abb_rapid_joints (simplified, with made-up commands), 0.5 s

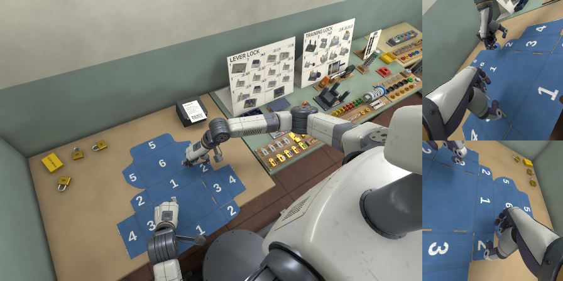R joints 45 27 -72 92 54 -59 7, 478 -20 42, -20 -8 -98, 57 80 -18, 26, tips 16 17 109, 17 73 107, 6 44 73, -9 40 65, -21 39 59. L joints -19 35 -10 125 40 -54 -17, 376 192 62, 9 -7 -99, -76 65 -11, 27, tips 16 -18 107, 16 -77 108, 6 -44 74, -10 -40 66, -21 -39 60. Torso joints 799. Base. Camera 197 306 934, 32 -43 -84, -67 -73 12
T_ROB_R: MoveAbsJ [44.9,27.3,-71.8,92.1,54.3,-59.2,6.8], v10, fine, tool0;
T_ROB_R: g_MoveTo 26.1;
T_ROB_R: Set_thumb [15.6,17.4,109.4];
T_ROB_R: Set_index [16.5,73.4,107.3];
T_ROB_R: Set_middle [5.9,43.6,73.3];
T_ROB_R: Set_ring [-9.5,40.2,65.2];
T_ROB_R: Set_little [-21.2,39.5,58.8];
T_ROB_L: MoveAbsJ [-18.9,34.9,-9.7,125.0,40.3,-54.1,-17.5], v10, fine, tool0;
T_ROB_L: g_MoveTo 27.4;
T_ROB_L: Set_thumb [15.6,-17.8,107.0];
T_ROB_L: Set_index [16.0,-76.7,108.0];
T_ROB_L: Set_middle [6.1,-43.7,73.9];
T_ROB_L: Set_ring [-9.6,-39.8,66.1];
T_ROB_L: Set_little [-21.5,-39.2,59.7];
Set_torso [798.6];
Set_base [0.0,0.0,0.0];

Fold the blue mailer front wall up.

T_ROB_R: MoveAbsJ [47.5,21.4,-70.6,76.3,78.8,-60.2,-27.8], v150, fine, tool0;
T_ROB_R: g_MoveTo 28.3;
T_ROB_R: Set_thumb [15.8,17.0,107.2];
T_ROB_R: Set_index [15.8,77.0,107.7];
T_ROB_R: Set_middle [6.3,43.7,74.0];
T_ROB_R: Set_ring [-9.7,40.2,65.8];
T_ROB_R: Set_little [-21.2,39.5,59.4];
T_ROB_L: MoveAbsJ [-42.8,31.7,-8.3,131.0,36.8,-29.6,-24.6], v200, fine, tool0;
T_ROB_L: g_MoveTo 27.9;
T_ROB_L: Set_thumb [15.6,-17.4,106.9];
T_ROB_L: Set_index [15.7,-77.1,108.0];
T_ROB_L: Set_middle [6.1,-43.7,74.1];
T_ROB_L: Set_ring [-9.7,-39.8,66.3];
T_ROB_L: Set_little [-21.3,-39.2,59.8];
Set_base [0.0,-0.1,0.0];
